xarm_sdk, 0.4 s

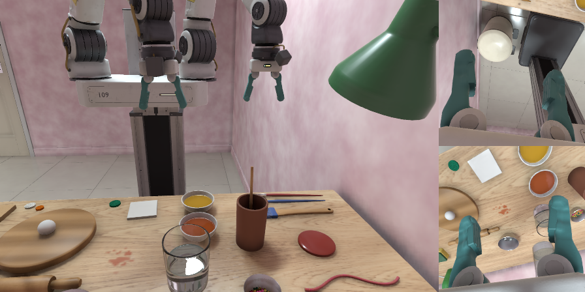R 398 98 276, 2 4 -100, 10 99 4, 72. L 323 344 279, -1 2 -100, -8 -100 -2, 72. Camera 956 170 380, -93 9 -35, 9 100 1
right.set_servo_cartesian([398.3, 97.7, 276.1, 177.5, 0.9, 174.4])
right.set_gripper_position(850)
left.set_servo_cartesian([323.2, 343.7, 279.3, -179.1, 0.8, -4.5])
left.set_gripper_position(850)

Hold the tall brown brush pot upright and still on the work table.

right.set_servo_cartesian([403.7, 136.9, 251.1, 165.5, 0.7, 153.3])
left.set_servo_cartesian([325.4, 350.8, 258.9, -177.6, 2.5, -16.1])
